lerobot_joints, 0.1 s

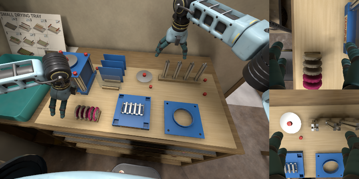R joints 97 10 -95 47 -87 86 -53, 636 -98 1089, 14 0 -99, 0 -100 0, 112, tips 19 -66 131, 19 66 131, -19 66 131, -19 -66 131. L joints 88 78 -98 131 -109 99 54, 358 348 1001, 0 34 -94, 100 0 0, 112, tips 19 66 131, 19 -66 131, -19 -66 131, -19 66 131. Torso joints 773. Base. Head 8 54. Camera 127 11 1463, 58 8 -81, 13 -99 0
{"right_j1.pos": 97.3, "right_j2.pos": 10.4, "right_j3.pos": -94.9, "right_j4.pos": 47.3, "right_j5.pos": -87.0, "right_j6.pos": 85.9, "right_j7.pos": -53.0, "right_grip.pos": 100, "right_thumb_x.pos": 18.6, "right_thumb_y.pos": -66.0, "right_thumb_z.pos": 131.1, "right_index_x.pos": 18.6, "right_index_y.pos": 65.9, "right_index_z.pos": 131.1, "right_middle_x.pos": -18.6, "right_middle_y.pos": 66.0, "right_middle_z.pos": 131.1, "right_ring_x.pos": -18.6, "right_ring_y.pos": -65.9, "right_ring_z.pos": 131.1, "left_j1.pos": 87.6, "left_j2.pos": 77.8, "left_j3.pos": -98.3, "left_j4.pos": 131.3, "left_j5.pos": -109.4, "left_j6.pos": 98.7, "left_j7.pos": 53.9, "left_grip.pos": 100, "left_thumb_x.pos": 18.6, "left_thumb_y.pos": 66.1, "left_thumb_z.pos": 131.0, "left_index_x.pos": 18.6, "left_index_y.pos": -66.1, "left_index_z.pos": 131.0, "left_middle_x.pos": -18.6, "left_middle_y.pos": -66.1, "left_middle_z.pos": 131.0, "left_ring_x.pos": -18.6, "left_ring_y.pos": 66.1, "left_ring_z.pos": 131.0, "t1.pos": 772.5, "forward.pos": 0.0, "left.pos": 0.0, "turn_left.pos": 0.0, "pan.pos": 7.6, "tilt.pos": 53.9}

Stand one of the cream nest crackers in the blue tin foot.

{"right_j1.pos": 97.3, "right_j2.pos": 10.4, "right_j3.pos": -94.9, "right_j4.pos": 47.3, "right_j5.pos": -87.0, "right_j6.pos": 85.9, "right_j7.pos": -53.0, "right_grip.pos": 100, "right_thumb_x.pos": 18.6, "right_thumb_y.pos": -65.8, "right_thumb_z.pos": 131.2, "right_index_x.pos": 18.6, "right_index_y.pos": 65.7, "right_index_z.pos": 131.2, "right_middle_x.pos": -18.6, "right_middle_y.pos": 65.7, "right_middle_z.pos": 131.2, "right_ring_x.pos": -18.6, "right_ring_y.pos": -65.7, "right_ring_z.pos": 131.2, "left_j1.pos": 87.6, "left_j2.pos": 77.8, "left_j3.pos": -98.3, "left_j4.pos": 131.3, "left_j5.pos": -109.4, "left_j6.pos": 98.7, "left_j7.pos": 53.9, "left_grip.pos": 100, "left_thumb_x.pos": 18.6, "left_thumb_y.pos": 66.1, "left_thumb_z.pos": 131.0, "left_index_x.pos": 18.6, "left_index_y.pos": -66.1, "left_index_z.pos": 131.0, "left_middle_x.pos": -18.6, "left_middle_y.pos": -66.1, "left_middle_z.pos": 131.0, "left_ring_x.pos": -18.6, "left_ring_y.pos": 66.1, "left_ring_z.pos": 131.0, "t1.pos": 772.5, "forward.pos": 0.0, "left.pos": -0.1, "turn_left.pos": 0.0, "pan.pos": 7.2, "tilt.pos": 54.0}
